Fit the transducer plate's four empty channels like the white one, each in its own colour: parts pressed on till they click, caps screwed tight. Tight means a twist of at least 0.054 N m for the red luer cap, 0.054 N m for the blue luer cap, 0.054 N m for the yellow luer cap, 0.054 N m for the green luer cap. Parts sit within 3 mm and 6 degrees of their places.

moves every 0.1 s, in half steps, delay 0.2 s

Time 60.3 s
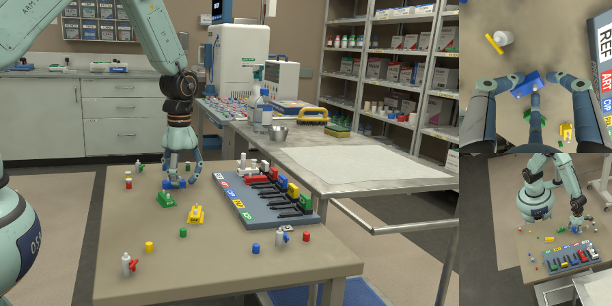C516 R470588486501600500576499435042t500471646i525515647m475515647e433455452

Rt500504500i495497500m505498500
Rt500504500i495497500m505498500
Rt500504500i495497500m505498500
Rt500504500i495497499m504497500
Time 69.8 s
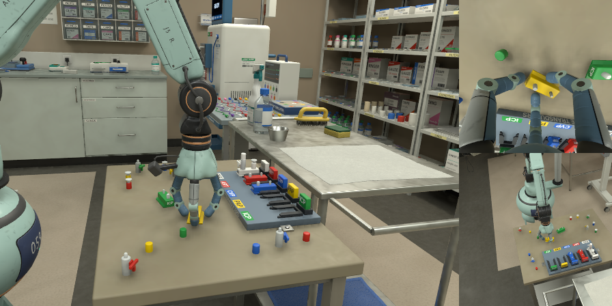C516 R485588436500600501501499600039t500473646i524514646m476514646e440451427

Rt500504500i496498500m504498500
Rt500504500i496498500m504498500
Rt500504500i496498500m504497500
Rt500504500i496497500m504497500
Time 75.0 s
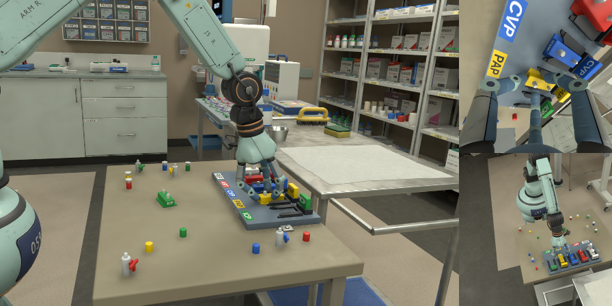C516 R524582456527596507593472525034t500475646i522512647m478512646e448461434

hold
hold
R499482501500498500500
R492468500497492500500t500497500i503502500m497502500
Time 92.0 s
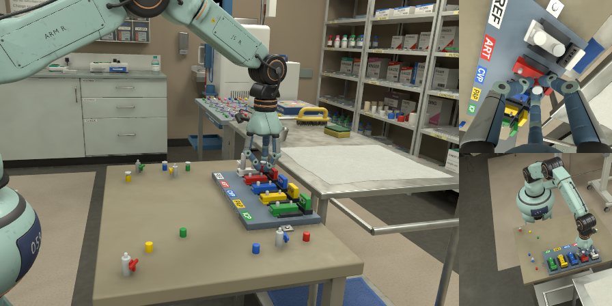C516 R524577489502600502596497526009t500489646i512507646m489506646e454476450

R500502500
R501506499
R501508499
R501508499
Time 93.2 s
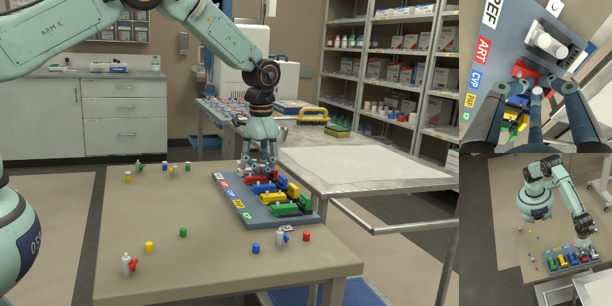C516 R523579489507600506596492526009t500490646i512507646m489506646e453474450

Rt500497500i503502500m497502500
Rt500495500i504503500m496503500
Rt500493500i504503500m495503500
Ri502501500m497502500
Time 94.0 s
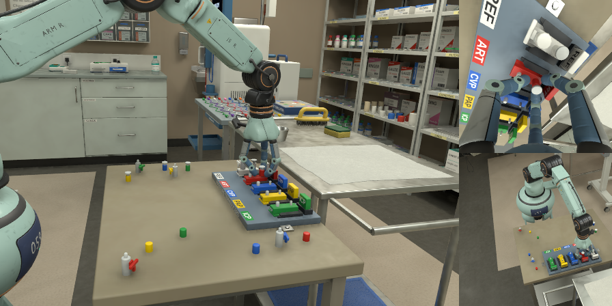C516 R524580489507600506596492526023t500481646i517510647m484510646e453475450

R503470500493500507500
R503478500494500505500m503498500
R501488501i497498499m503498499
Rt500505498i492496496m507496497
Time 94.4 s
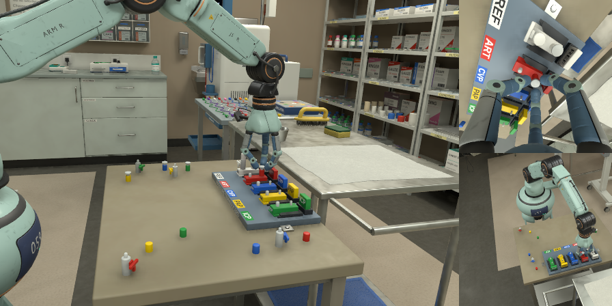C516 R524575489503600501596497526018t500484646i514508647m485509646e453475451

Rt500501500i497499499m502499499
Rt500504498i494497497m505497497
Rt500502501i500500502m500500502
Ri500499502
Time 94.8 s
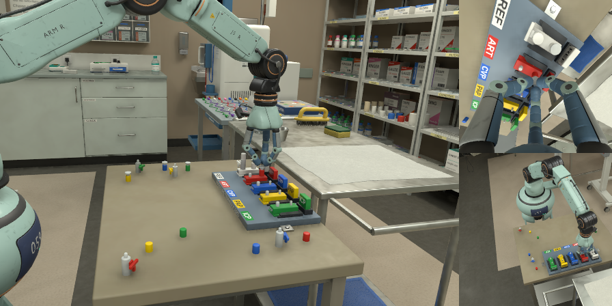C516 R524573489502600500596498526007t500487645i509505644m490506644e453476451

Rt500501502i500500503m500500503
Rt500503501i497498501m503498501
Rt500504500i496498500m504497500
Rt500505500i496498500m505497500
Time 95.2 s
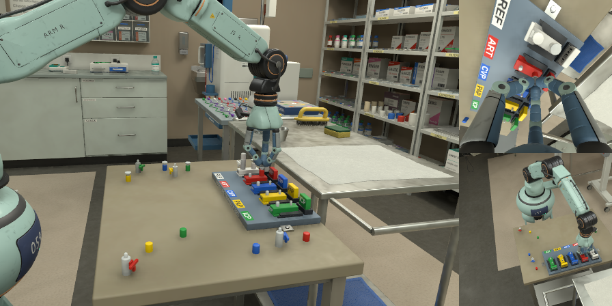C516 R524573489502600500596498526006t500489646i508505647m490506647e453476451

Rt500501500i497499499m502499499
Rt500504498i493496497m506497497
R500506500t500505497i493496496m507496496
R500514500t500505498
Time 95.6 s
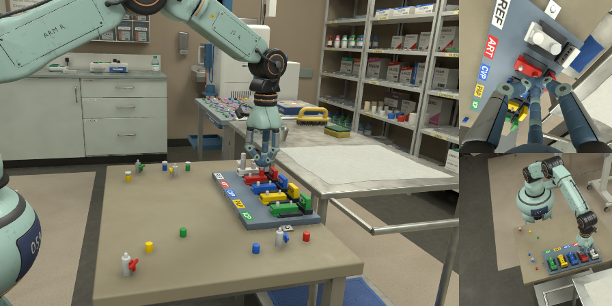C516 R524573489502600500596498526000t500492647i507504648m493504648e453476451

R500520500m506497497
R500524500
R500528500t500507496i491495495m509496495
R500532500
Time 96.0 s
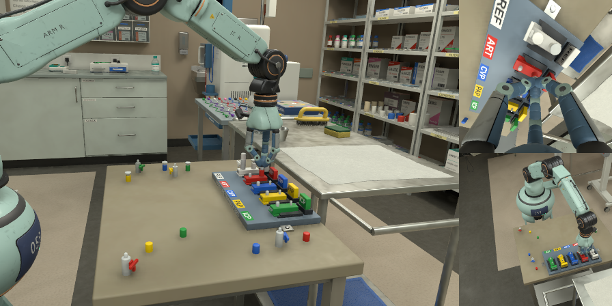C516 R524574489502600500596498526000t500492647i506503647m493503647e454476451

Rt500509496i490495495m510495495
Ri489495494m511495494
Rt500511495i488494494m512495494
Ri487493493m513494493
R500528500t500512494i486493492m514493492
R500512500t500513493i485492491m515493491
R497490500
R480462508t500507495i492495494m508496494
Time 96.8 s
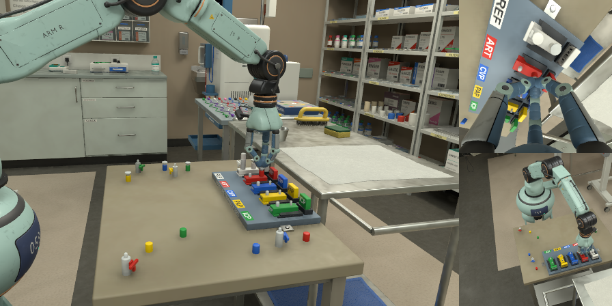C516 R524574489502600501596498526000t500491647i505502646m494502646e454476451

R456440517t500495498i504502498m497503498
R426458529t500487500i512507500m489507500
R401484541t500487501i513508501m488508501
R394498545
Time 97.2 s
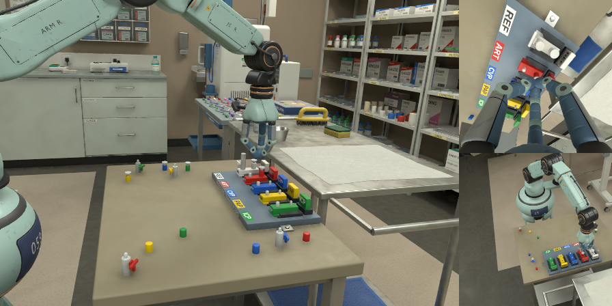C516 R520567491502600500596498526000t500491646i506503646m493503645e449470451

R391500545500500503500m495503501
R390500543
R390500543501500501500
R391500545
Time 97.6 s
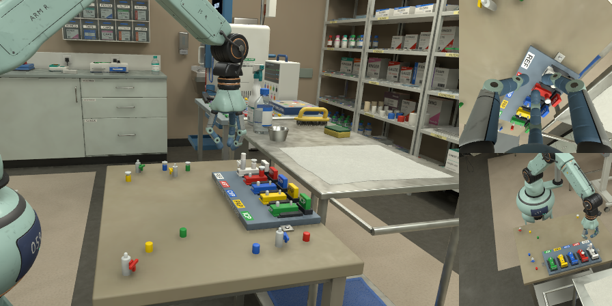C516 R498565500502600500596498526027t500479647i518510647m482511646e438460453

R393500543
R393506543
R395516541
R416538533
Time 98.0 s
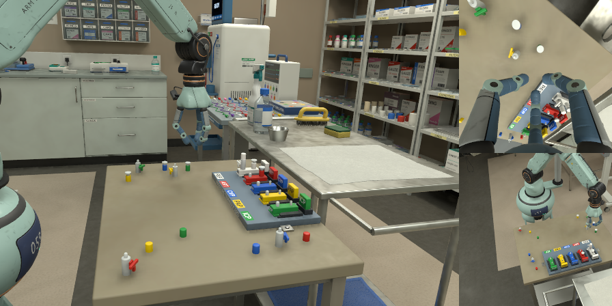C516 R474565510502600500596498526028t500478647i519511647m481511647e427453456

R438558525
R468558513
R490542504
R500522500
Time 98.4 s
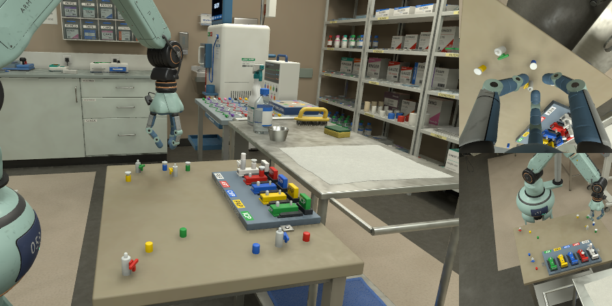C516 R456573518502600500596498526028t500478647i519511647m481511647e421453462

R501508499
hold
hold
hold
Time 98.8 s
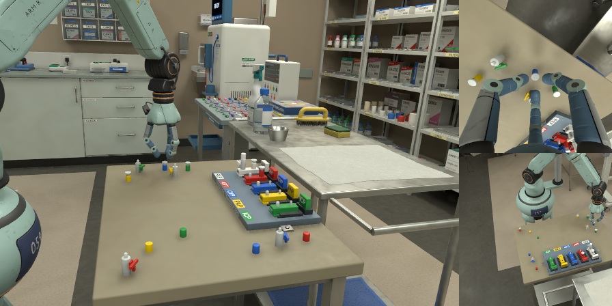C516 R454579518501600500596499526028t500478647i519511647m481511647e422456464

R500518500
R500536500
R500542500
R501536499
R501524499
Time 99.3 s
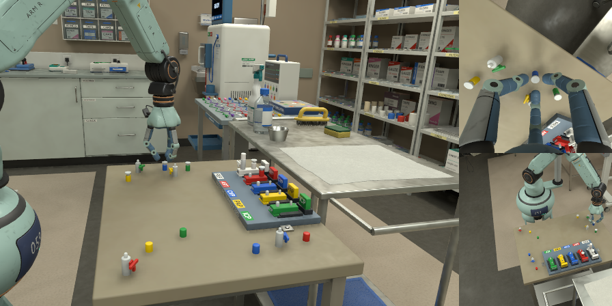C516 R454582518501600500596499526028t500478647i519511647m481511647e423457466

R500514500
hold
hold
Rt500505500i495497500m504497500
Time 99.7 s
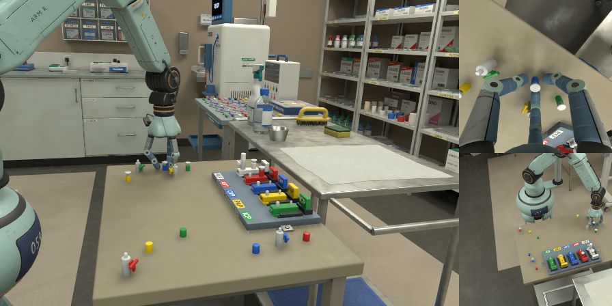C516 R455588518501600501596499526028t500478647i519511647m481511647e425460468

hold
Rt500505500i495497500m504497500
Rt500505500i495497500m505498500
Rt500505500i495497500m505498500
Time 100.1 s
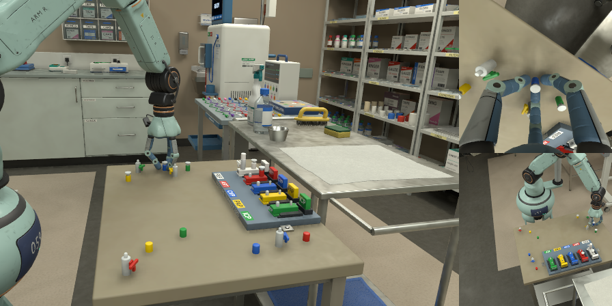C516 R455588518501600501596499526020t500483647i515509647m484509647e425460468

Rt500505500i495497500m505498500
Rt500501500i499499499m505497500
Rt500503498i495497497m504497498
Rt500507496i490494494m508495494
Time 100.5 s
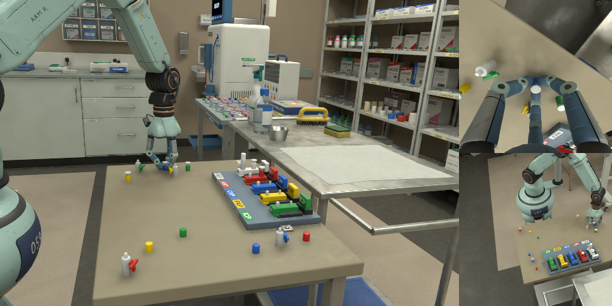C516 R455588518501600501596499526011t500487647i512507648m488507647e425460468

Rt500510495i487493493m510494493
Rt500508497i490495495m508495495
Rt500507497
hold
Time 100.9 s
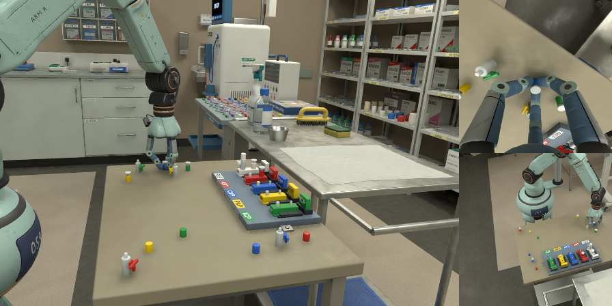C516 R455588518501600501596499526009t500487646i511506647m489506646e425460468

hold
R501480499
R507460496
R529440484
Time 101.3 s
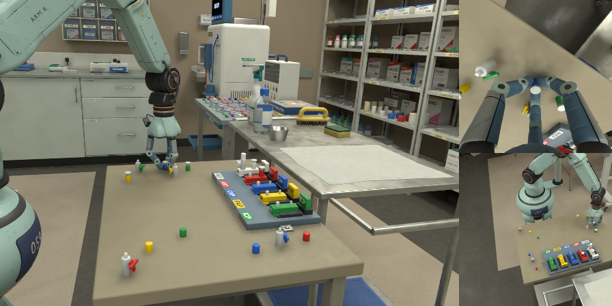C516 R455588518501600500596499526009t500487647i511506647m489506646e425460468

R555436468
R579452453
R595478443
R604494441
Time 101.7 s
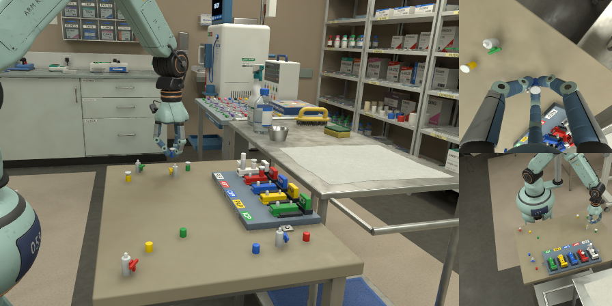C516 R463576513501600501596499526009t500487647i511506647m489506646e424455461

R605500440
R604502438i491494495
R604502438
R602502439t500508496m510495495
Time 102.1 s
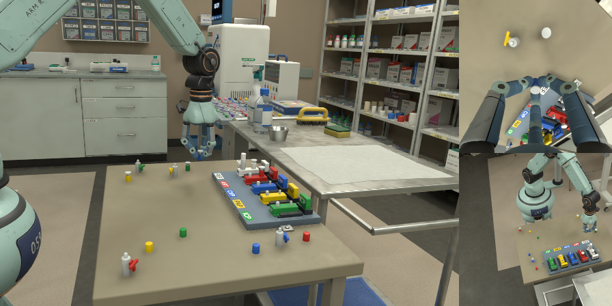C516 R485574500500600501596499526009t500487647i511506647m489506646e433456455

R604500438t500507496m508495495
R602500439t500508496m509495495
R602502439t500507496m508495495
R595502443t500507497m508495496
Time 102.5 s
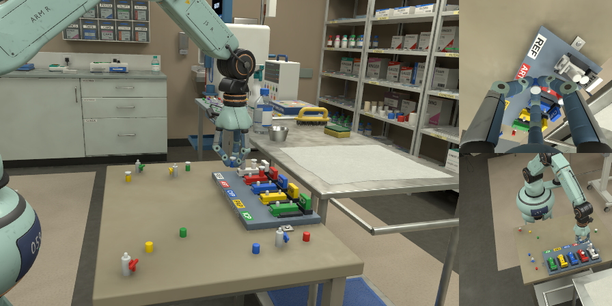C516 R507574486500600501596499526009t500488646i511506647m489506646e443462449

R585502450
R555510468
R529518484
R511512495
